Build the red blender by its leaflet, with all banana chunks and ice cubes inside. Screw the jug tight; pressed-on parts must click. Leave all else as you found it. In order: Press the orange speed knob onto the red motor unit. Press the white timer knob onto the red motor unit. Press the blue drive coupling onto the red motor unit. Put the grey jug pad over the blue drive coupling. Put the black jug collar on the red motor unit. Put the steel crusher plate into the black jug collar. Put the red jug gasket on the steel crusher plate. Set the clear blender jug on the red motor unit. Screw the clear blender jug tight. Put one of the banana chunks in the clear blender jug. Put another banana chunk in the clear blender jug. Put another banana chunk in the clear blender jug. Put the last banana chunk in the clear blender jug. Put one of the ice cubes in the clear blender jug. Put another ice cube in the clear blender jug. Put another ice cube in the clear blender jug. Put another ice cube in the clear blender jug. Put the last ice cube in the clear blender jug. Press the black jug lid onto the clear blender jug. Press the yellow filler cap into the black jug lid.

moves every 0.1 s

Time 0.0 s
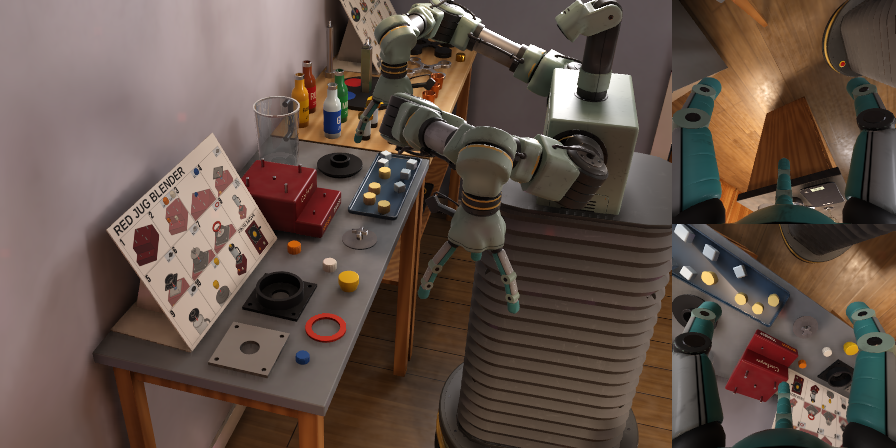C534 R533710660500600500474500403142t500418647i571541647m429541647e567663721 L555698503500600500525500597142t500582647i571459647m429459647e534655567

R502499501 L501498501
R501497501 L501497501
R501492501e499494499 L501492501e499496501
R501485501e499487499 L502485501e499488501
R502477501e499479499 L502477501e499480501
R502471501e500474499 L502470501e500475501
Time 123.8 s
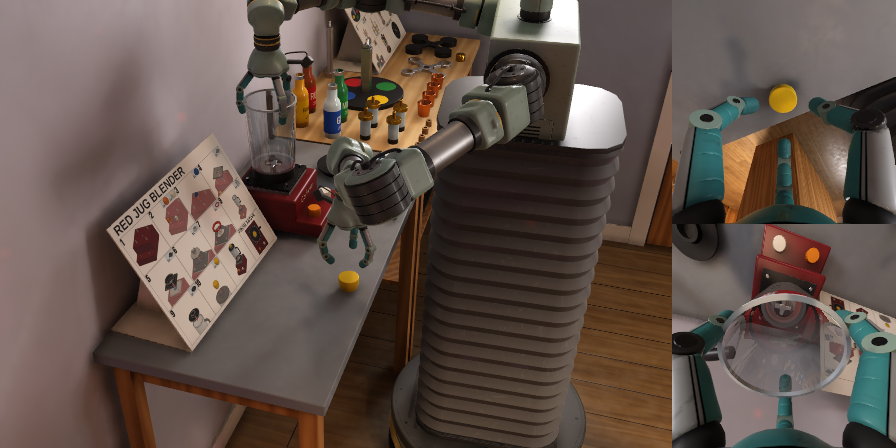C534 R462697667500600499443499418113t500436647i557533646m446534647e522638706 L507748591500600500523500597064t500540646i535480647m466480646e518667525

R502499501501524500500
R502499501501519500500
R502499501501515500500i453474491
R502499501501512500500i452475491m541471492
R502499501501509500500
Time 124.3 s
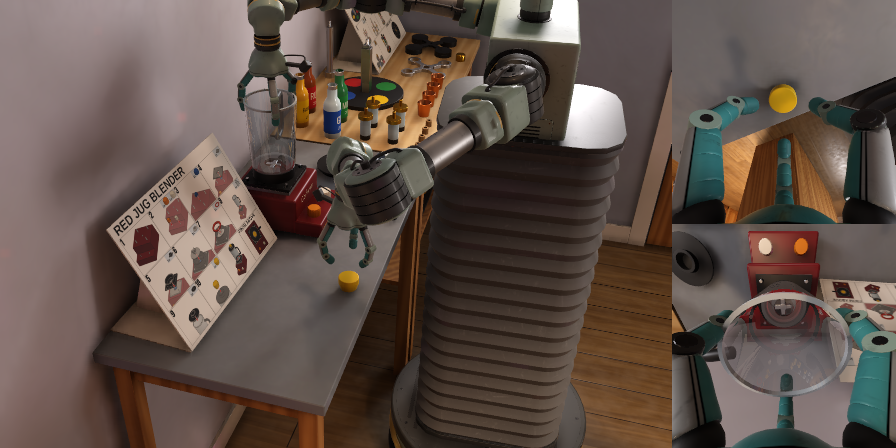C534 R462697667499600499426499433113t500436647i558532646m448535647e522639706 L507748591500600500523500597064t500540646i535480647m466480646e518667525

R502499501501507500500
R502499501501507500500
R502499501501507499500
R502499501501507499500i451476491m540470492
R502499501501507500500
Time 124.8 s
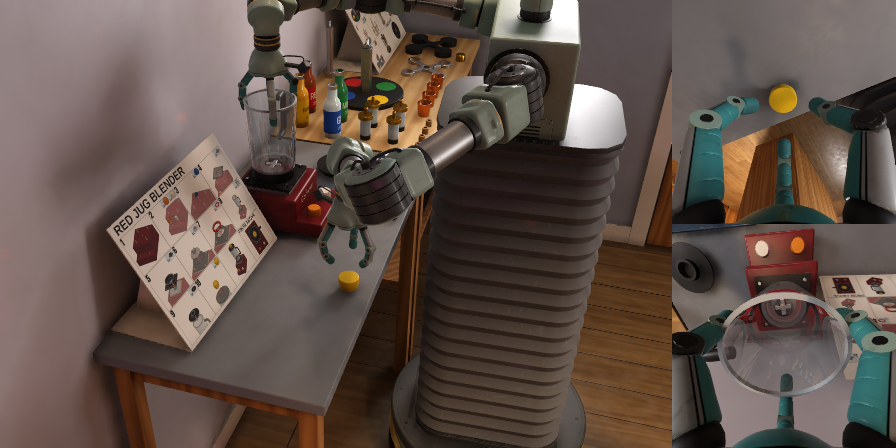C534 R462697667500600499421499438113t500436647i558532646m448535647e521639706 L507748591500600500523500597064t500540646i535480647m466480646e518667525

R502499501501506500500
R502499501501507500500t501533498i450477491m540469492
R502499501501507499500
R502499501501507500500
R502499501501507500500
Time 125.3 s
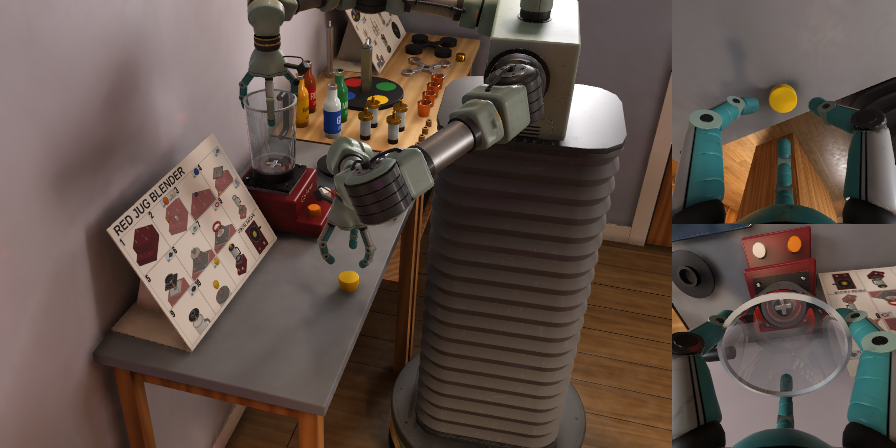C534 R462697667499600500418499443113t500436647i558532646m447535647e521639706 L507748591500600500523500597064t500540646i535480647m466480646e518667525

R502499501501507500500t501533498i450478491m539468492
R502499501501507499500
R502499501501507499500
R502499501501507500500t501533498i449477490
R502499501501508500500
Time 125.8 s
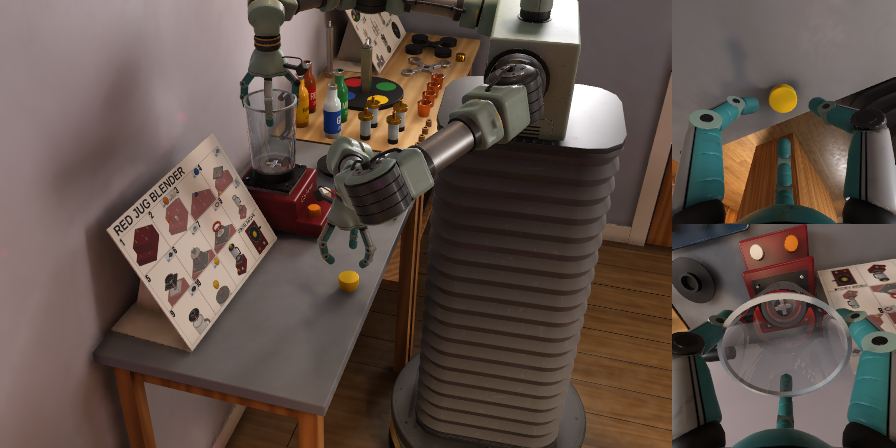C534 R462697667499600500415499448113t500436647i558532646m447535647e521639706 L507748591500600500523500597064t500540646i535480647m466480646e518667525

R502499501501508500500
R502499501500499500500t501533498i449479491m539467492
hold
R502499501500499500500t501533498i448480491m537466492
Rt501533498i449477490m540468491
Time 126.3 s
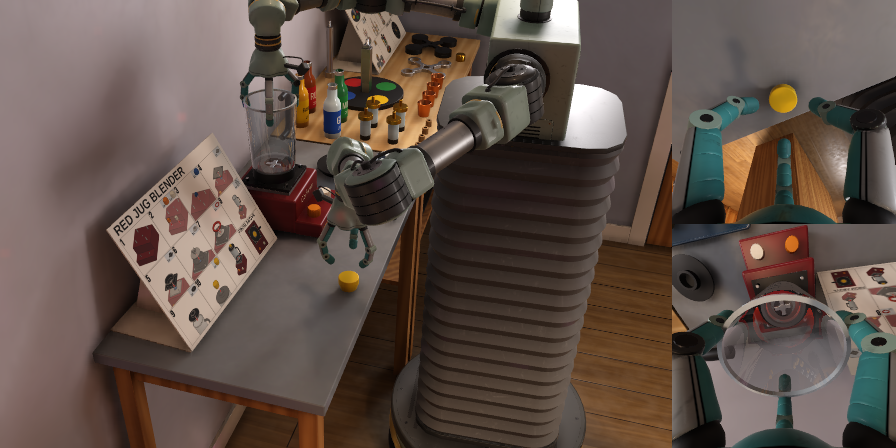C534 R462697667499600499416499446113t500436647i556533647m445533647e522639707 L507748591500600500523500597064t500540646i535480647m466480646e518667525

hold
Rt501518501i471487499m524482499
Rt500502500i497499500m502498500
Rt500499500i501501500m499500500
Rt500498500i501502500m497501500
Rt500497501i501502501m496501501
Rt500493500i504503500m493503500
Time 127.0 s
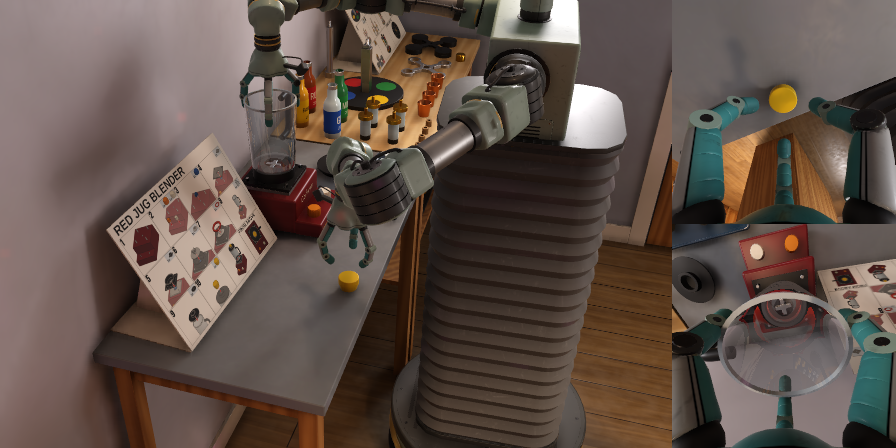C534 R462697667499600499415499448121t500432647i560536646m442535647e522639707 L507748591500600500523500597064t500540646i535480647m466480646e518667525

Rt500490500i508504501m493503500
Rt500493499i505502500
R503498500t500497500m497501500
hold
Rt500501500m499500500
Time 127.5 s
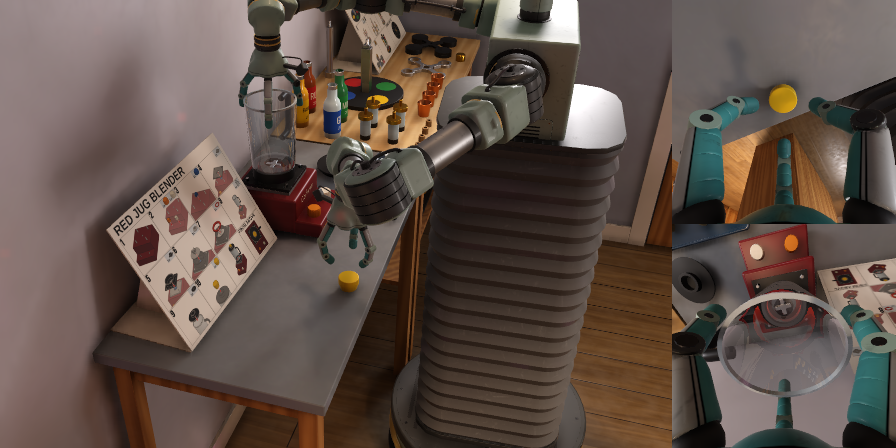C534 R462697667499600500415499448136t500423647i566538647m435538647e522639707 L507748591500600500523500597064t500540646i535480647m466480646e518667525

hold
hold
R503483501
R506468502500498500500t500504500i497498500m502498500
R520458506500492500500t500512500i490494500m509494500
R535460512500485500500i490494500
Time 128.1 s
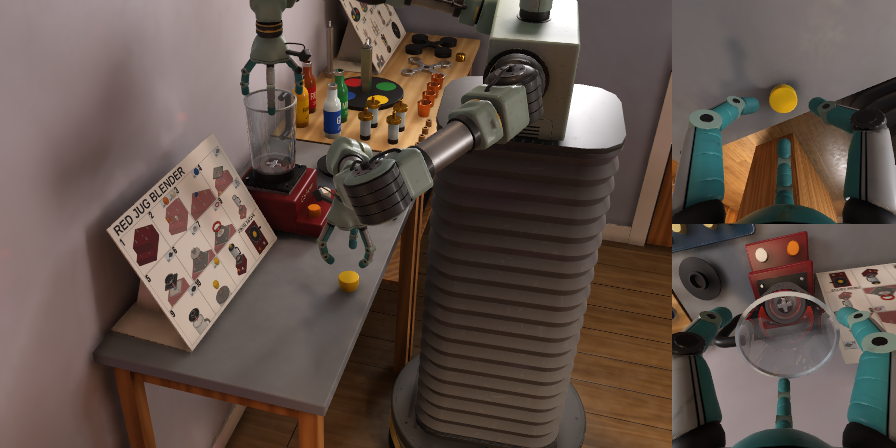C534 R464687668499600500417499444122t500432647i559535647m440535647e523634707 L507748591500600500523500597064t500540646i535480647m466480646e518667525

R548470517500479500500t500508500i490494500m509495500
R553481519500476500500t500505500i490494500m495503500
R554492519500476499500t500504500i490494500
R553500518500476499500t500505500i490494500m493504499
R553507517501476499500t500507500i490494500
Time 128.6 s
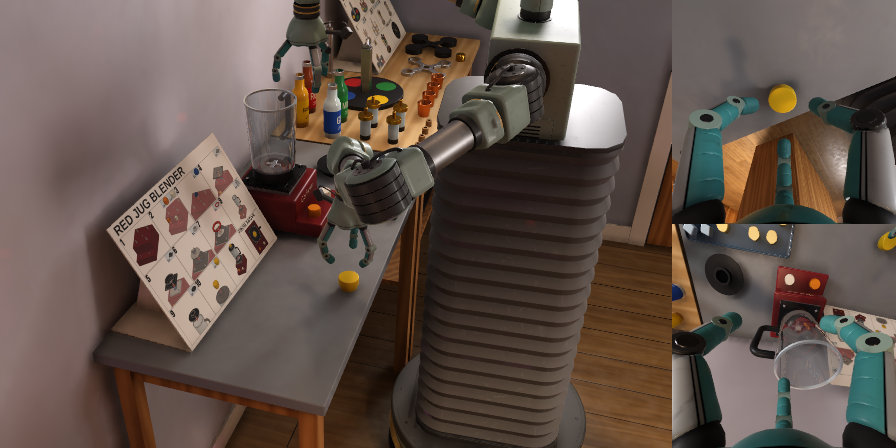C534 R486682675499600500440499420106t500441647i545526647m437536647e531627728 L507748591500600500523500597064t500540646i535480647m466480646e518667525

R553513517501475499500t500508500i490494500
R554520517500475499500t500507500i490494500
R554527518500476499500t500505500i490494500
R552536518500477499500t500504500i490494500
R549543517500478499500t500504500i495497500
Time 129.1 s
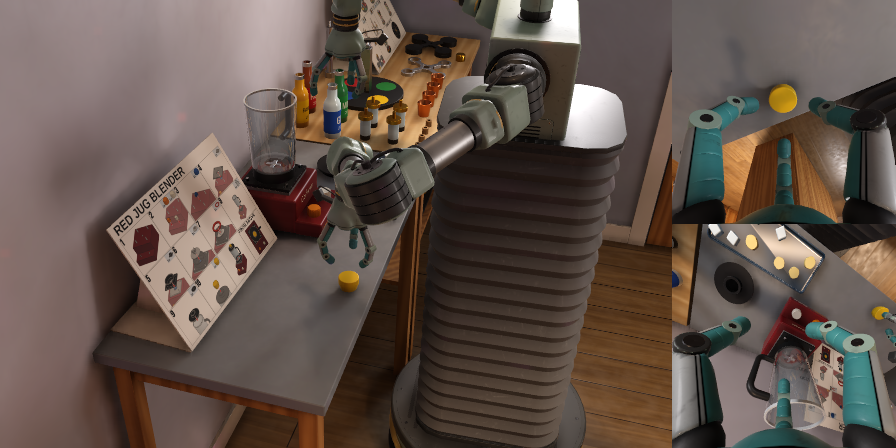C534 R507693682499600500472500404089t500450647i530517647m436537646e539632744 L507748591500600500523500597064t500540646i535480647m466480646e518667525

R544551515500480499500t500505500i496498500
R540556513500482499500t500510500i498499500
R534560511500485499500t500511500
R528563509500488499500t500512500
R522565507500491499500t500503499i495497498m507496501
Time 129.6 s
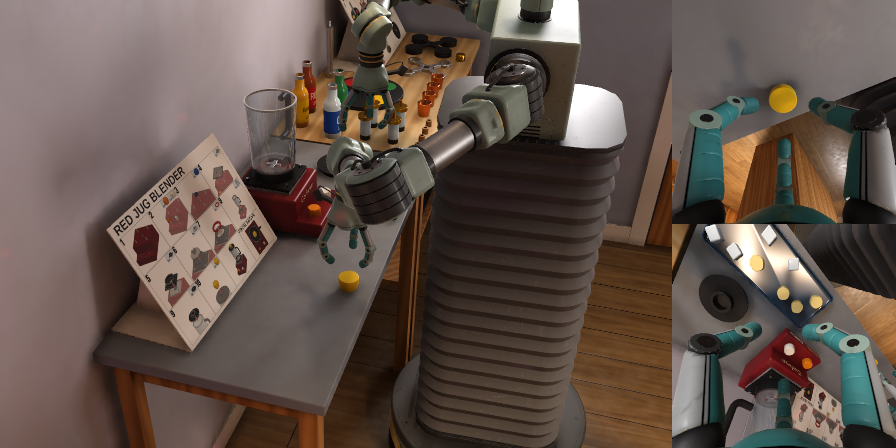C534 R522717687500600500496500400078t500464647i528516647m437537646e543647753 L507748591500600500523500597064t500540646i535480647m466480646e518667525

R518566506500493500500t500511496i483490493m523487502
R513565505500495500500t500504500i501500500m506497500
R509561503500496501500i505503502m507496499
R506552502m507496499
R504541501
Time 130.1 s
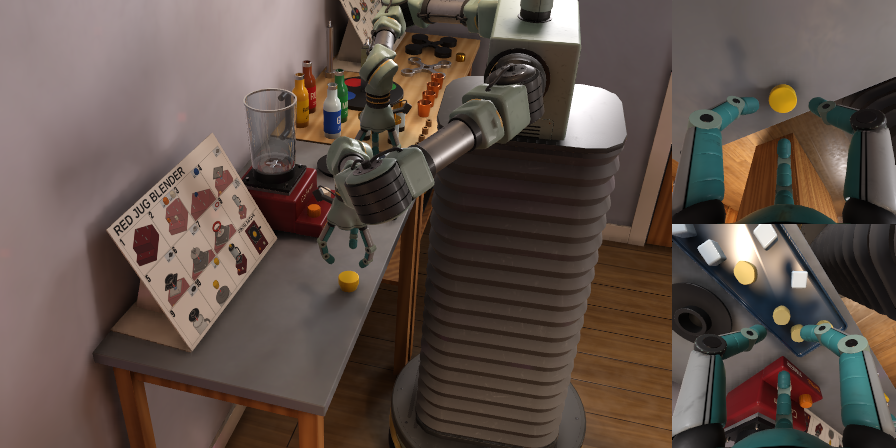C534 R526744689500600500502500400061t500469647i526515646m453527647e545666754 L507748591500600500523500597064t500540646i535480647m466480646e518667525

R502528501m510494500e501516497
R501518500500500500500m510494500
R501509500m510494500
Rm511494500
Rt500503499i496498499m504497499
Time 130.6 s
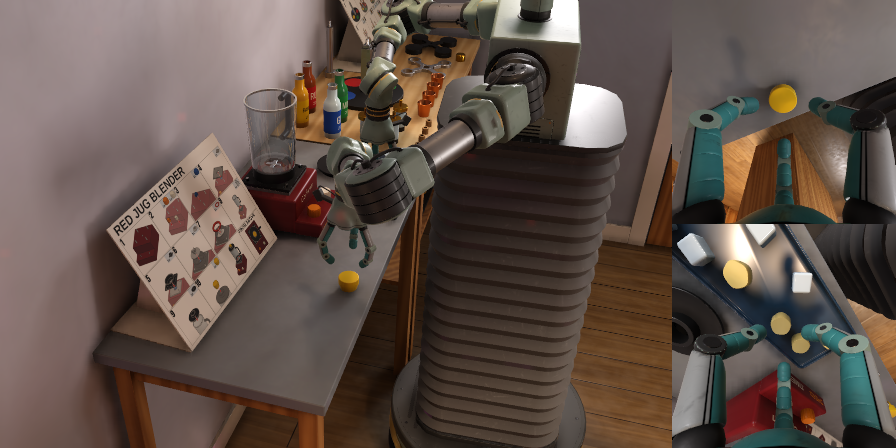C534 R526750689500600500502500400051t500469647i527516647m468519647e545670753 L507748591500600500523500597064t500540646i535480647m466480646e518667525

Rt500514495i483490493m516491494
Rt500499500i501500500m504497500
Rm502499501
hold
Ri504503501
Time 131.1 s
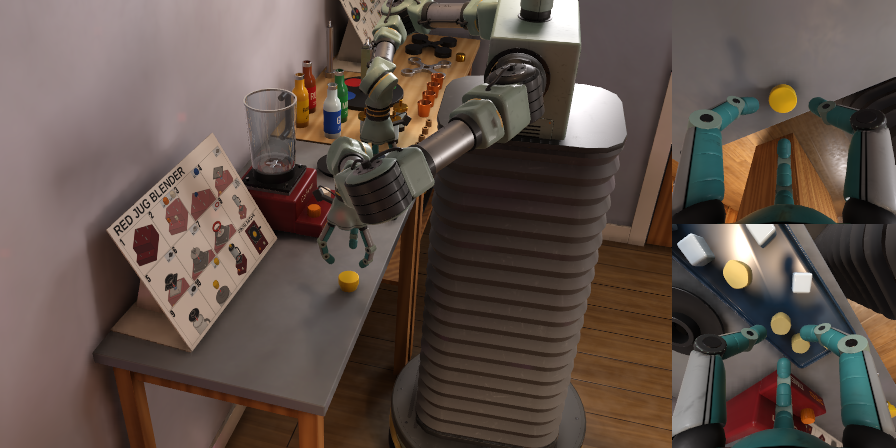C534 R526750689500600500502500400046t500469646i526515646m473515646e545670753 L507748591500600500523500597064t500540646i535480647m466480646e518667525

R500499501
hold
hold
hold
R500508501
R499518503
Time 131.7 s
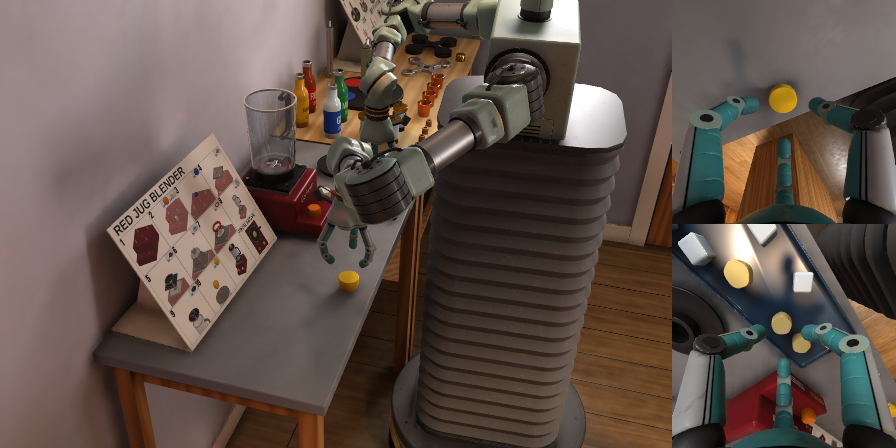C534 R526750689500600500502500400046t500469646i527516646m473516646e545671753 L507748591500600500523500597064t500540646i535480647m466480646e518667525

R500527503
R500530503
R500526502
R501521501
hold
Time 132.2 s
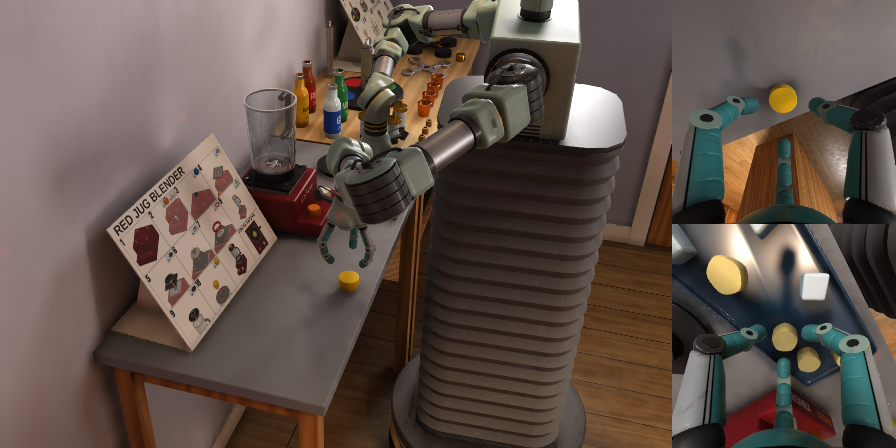C534 R525762690501600500502500400046t500469646i527516646m473516646e547678752 L507748591500600500523500597064t500540646i535480647m466480646e518667525

R501505500
hold
Rt500504500i497498500m503498500
Rt500512500i490494500m510494500
Rm510494500
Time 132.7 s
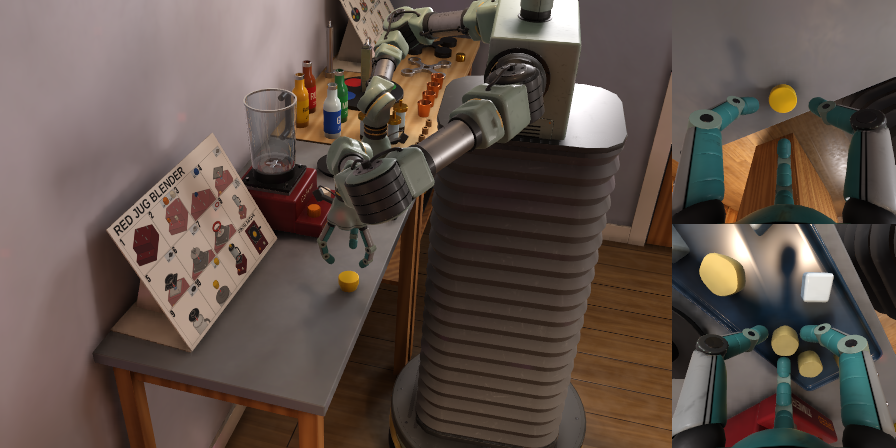C534 R525763690500600500502500400039t500473647i524514647m476514647e547679751 L507748591500600500523500597064t500540646i535480647m466480646e518667525

Rt500512500i490494500m511494500
Rt500502499i497498498m504498498
Rt500505497i492495496m507496496
Rt500508495i488493493m511494493
Rt500507497i491495496m508495496
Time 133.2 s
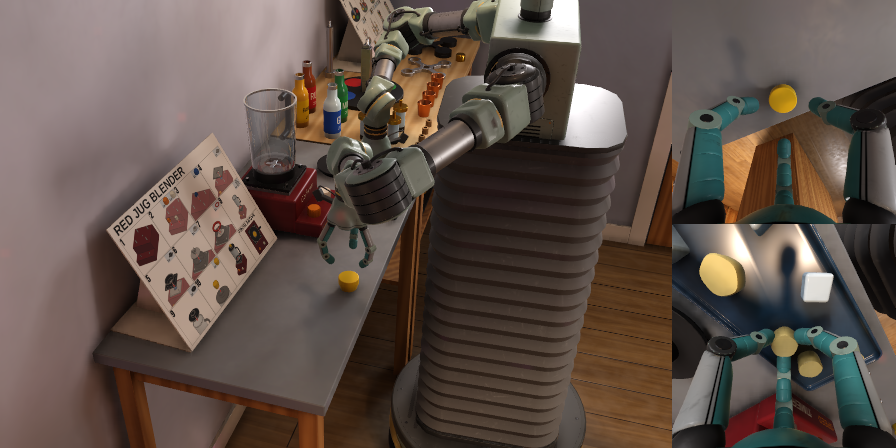C534 R525763690500600500502500400026t500479646i519511646m482510646e547679751 L507748591500600500523500597064t500540646i535480647m466480646e518667525

hold
hold
R501484500
R500468500
R496448499e493465506
R492437497e491459504
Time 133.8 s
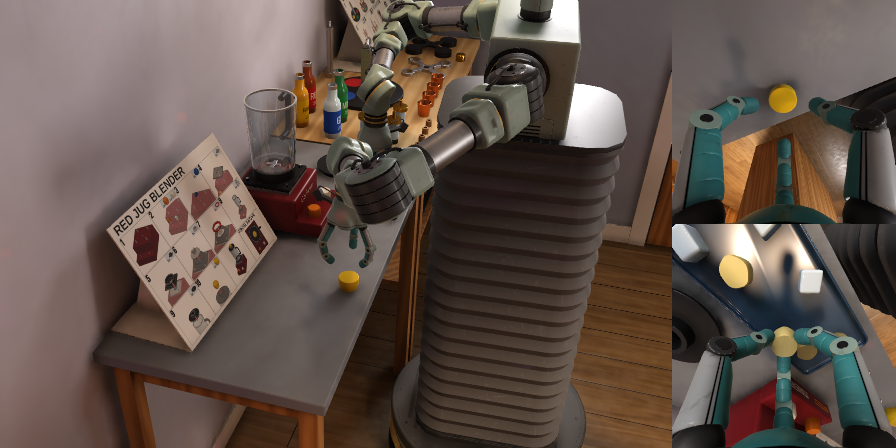C534 R524753689500600500502500400026t500480646i519511646m482510646e546674753 L507748591500600500523500597064t500540646i535480647m466480646e518667525

R486431495e489454501
R481431493t500507497i490494495m509495496e488455496
R476432491500500500500t500509496i489494494m510494495e487453492
R472434490t500507497i490494496m509495496
R469435488i492495497m507496497
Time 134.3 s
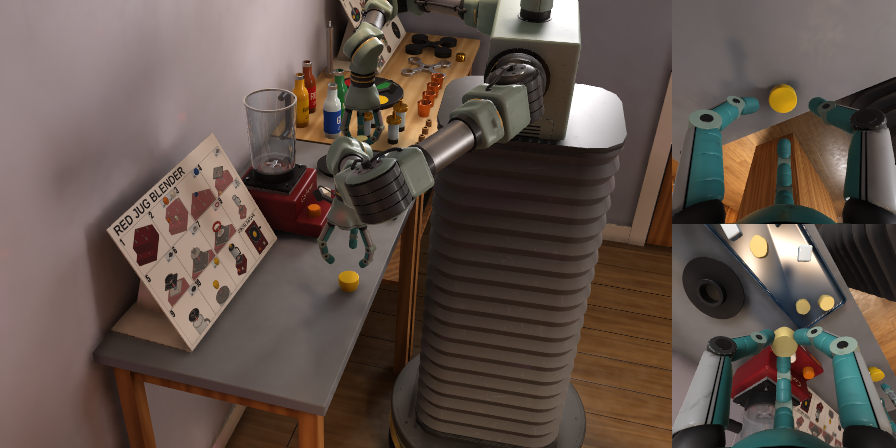C534 R515724686500600500502500400025t500480646i518511646m482510646e541654751 L507748591500600500523500597064t500540646i535480647m466480646e518667525

R466437488t500506498
R464438487i492495496
R461440486
R459441485
R457443485
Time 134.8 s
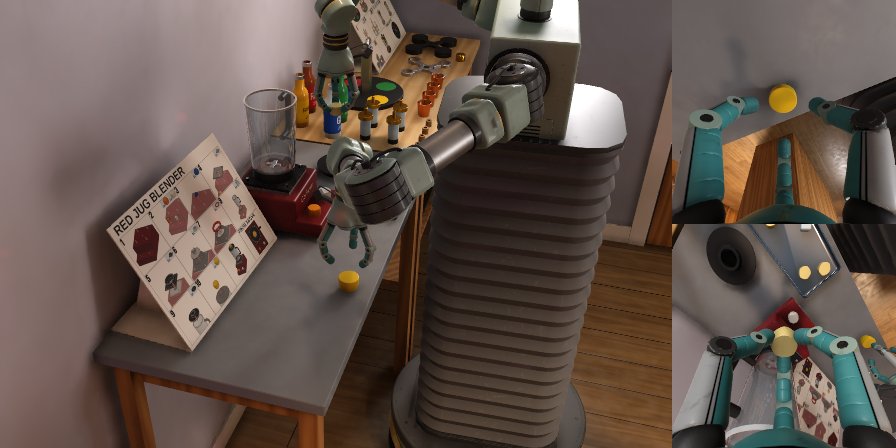C534 R498699680500600500502500400026t500479646i519510646m482510646e536637741 L507748591500600500523500597064t500540646i535480647m466480646e518667525

R455445484
R453448484
R450453482
R448458482
R448472481
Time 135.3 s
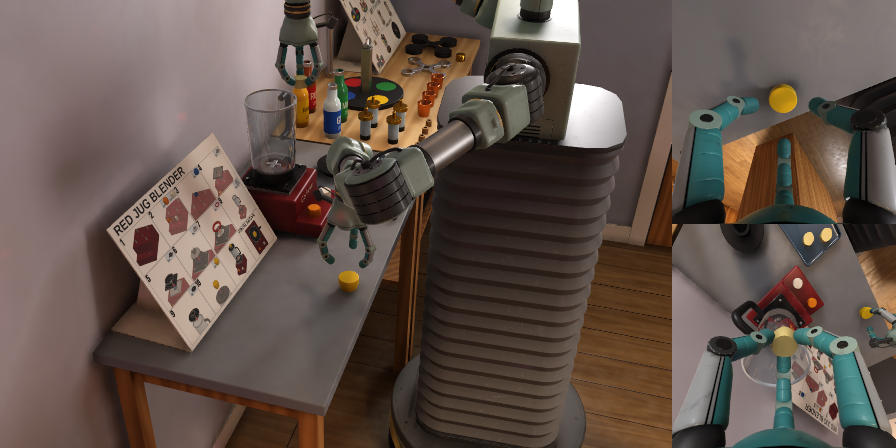C534 R477679672501600500503500400026t500479646i519510646m482510646e530624723 L507748591500600500523500597064t500540646i535480647m466480646e518667525

R449486482t500508497i491495496m508495496
R456505485t500509496i489494495m510494495
R468525490t500510495i488493494m511493494
R482537495
R493538499
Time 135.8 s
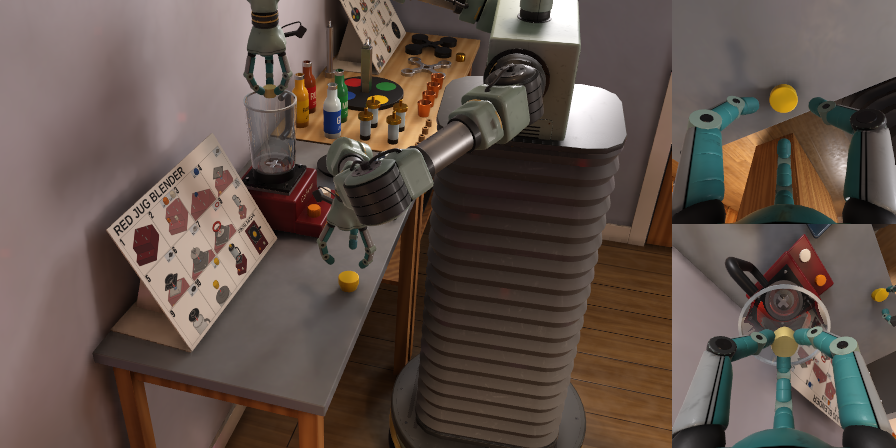C534 R461685667501600500502500400025t500480646i518511646m482510646e523628702 L507748591500600500523500597064t500540646i535480647m466480646e518667525

R499528501t500505498i494496497m506497497
R502516501t500500501i500500501m500500501
R503508501t500498500i501501500m499501500
Rt500497500i502501500m498501500
Rt500497499i503502499m497502499
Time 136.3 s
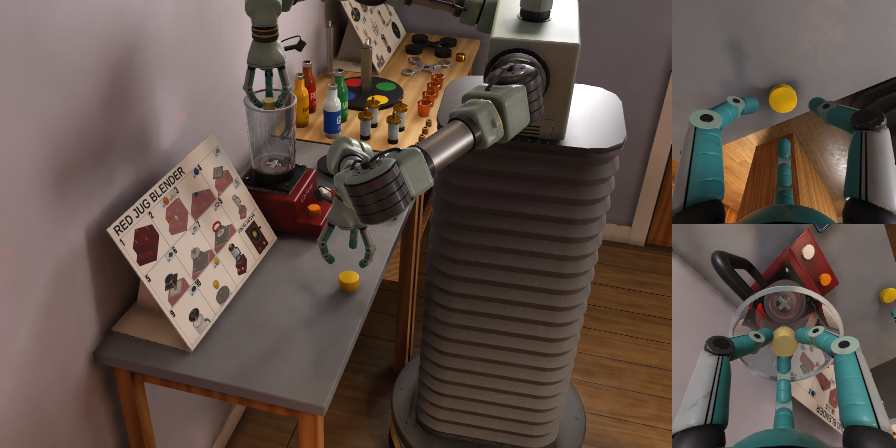C534 R461692667500600500502500400030t500477646i520512646m480511646e522633703 L507748591500600500523500597064t500540646i535480647m466480646e518667525

Rt500495500i505503500m495503500
Rt500495500
Rt500496501
hold
Rm499501500
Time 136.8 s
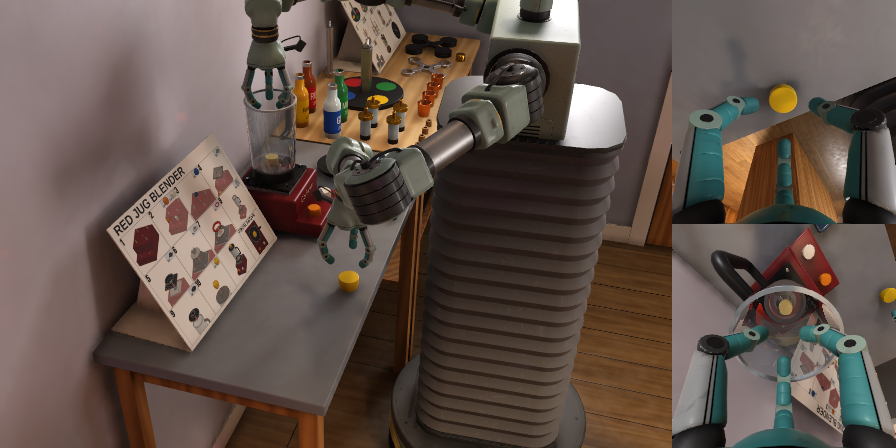C534 R461692667500600500502500400041t500471647i525514646m475514646e522633703 L507748591500600500523500597064t500540646i535480647m466480646e518667525

R503499501
hold
R503499502
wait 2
R503498501
R503496501t500497500i502501500m497501500
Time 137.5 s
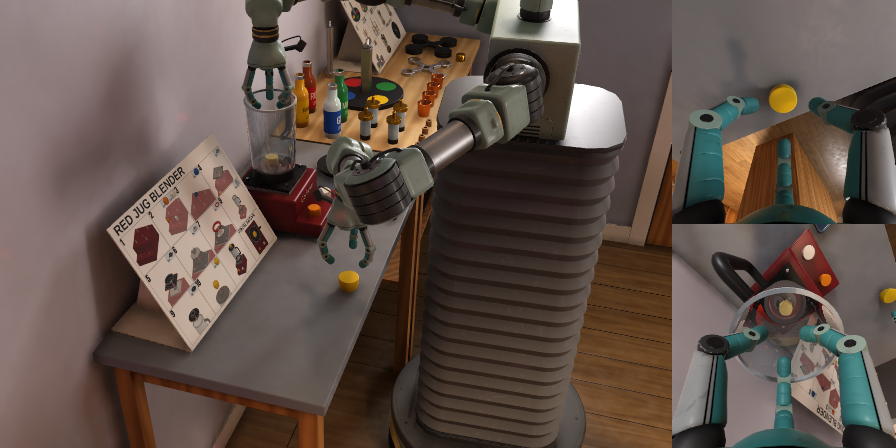C534 R461692667500600500502500400042t500471647i525514646m475514646e522633704 L507748591500600500523500597064t500540646i535480647m466480646e518667525

R504484501
R508472502500499500500i502501500
R523466504500496500500
R540470507500494500500
R555483510499491500500
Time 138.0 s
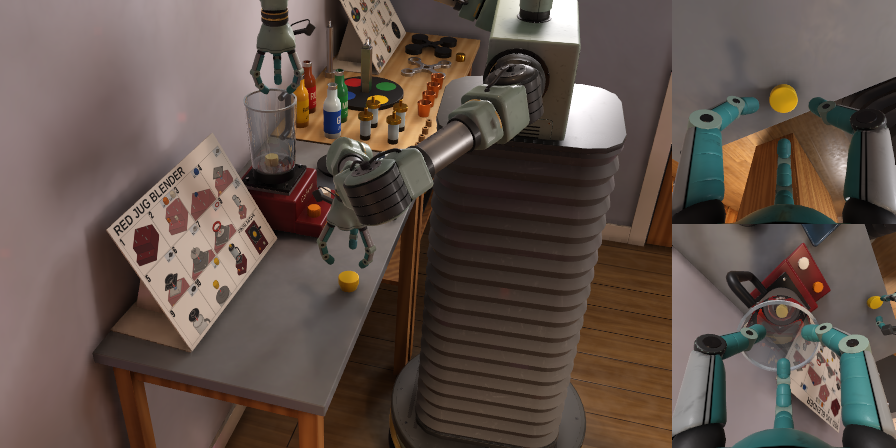C534 R469682668500600500507500400047t500468647i527516646m472515646e525626709 L507748591500600500523500597064t500540646i535480647m466480646e518667525

R562498512499490500500
R564513513499490499500
R562523511500490499500
R559532510500491499500
R555537509500491499500
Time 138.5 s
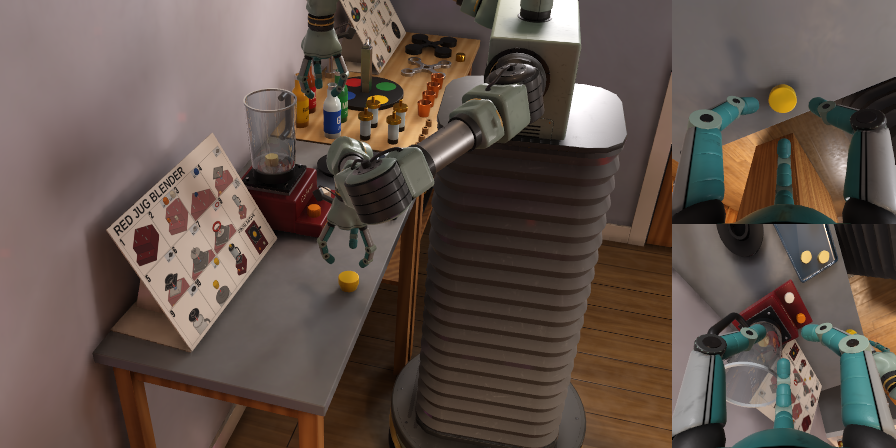C534 R494689673499600500521500402047t500468647i527516646m472515646e532627731 L507748591500600500523500597064t500540646i535480647m466480646e518667525

R551542509500492499500
R548546508500492499500
R544550508500493500500
R539553507499494500500
R533556506499495500500
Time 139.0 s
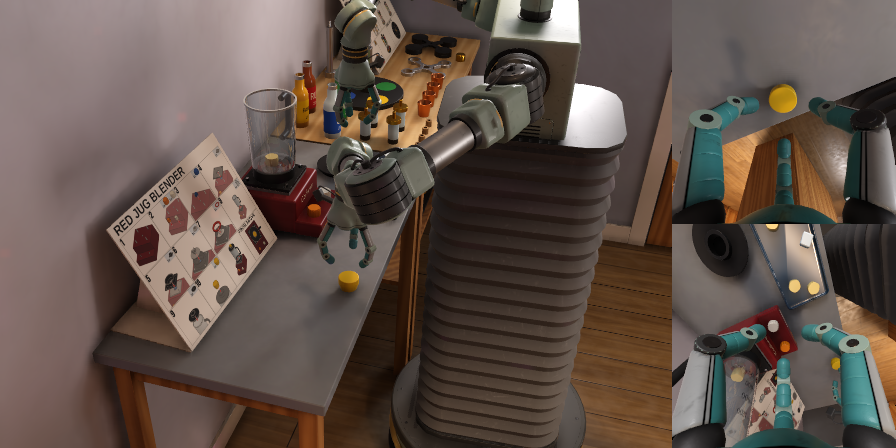C534 R512710676499600500531500405047t500468647i527516646m472515646e535639741 L507748591500600500523500597064t500540646i535480647m466480646e518667525

R529559505500495499500
R524561504500496500500
R520562503500497500500
R515560503500498500500
R511556502
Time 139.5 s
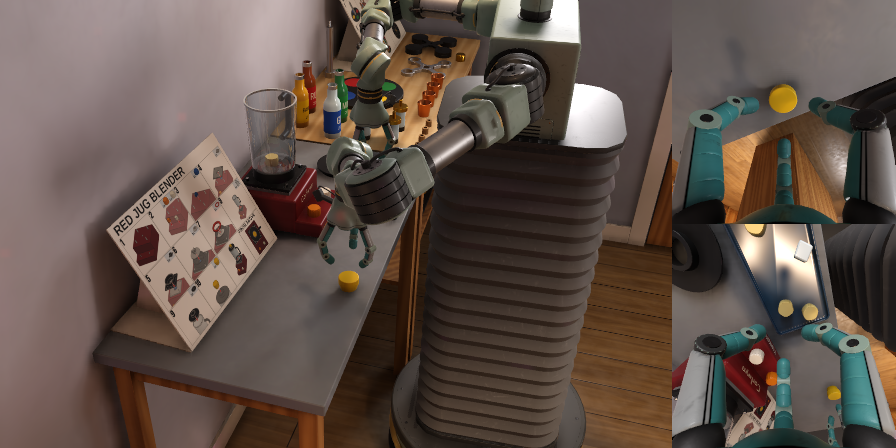C534 R521736677500600500536500407047t500468647i527516646m472515646e536658744 L507748591500600500523500597064t500540646i535480647m466480646e518667525

R507547502500499500500
R504538501
R502526500
R502517500
R501508500
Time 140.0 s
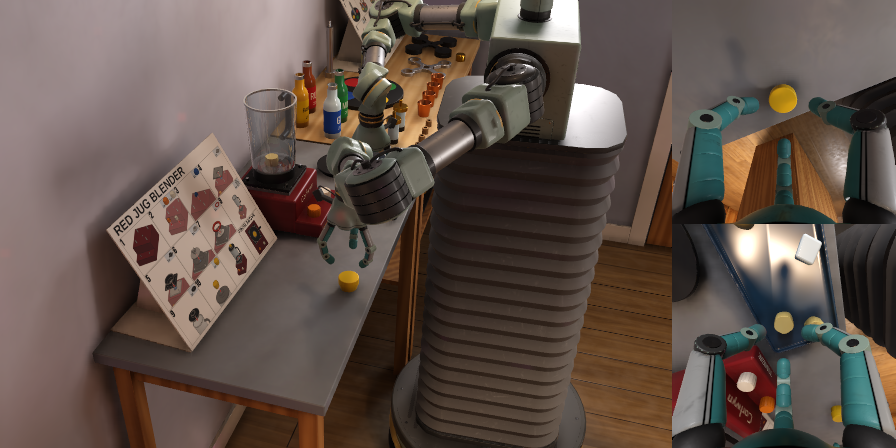C534 R522750677500600500536500407047t500468647i527516646m472515646e537669743 L507748591500600500523500597064t500540646i535480647m466480646e518667525

R501503501
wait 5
R501499500
R500499500
hold
hold
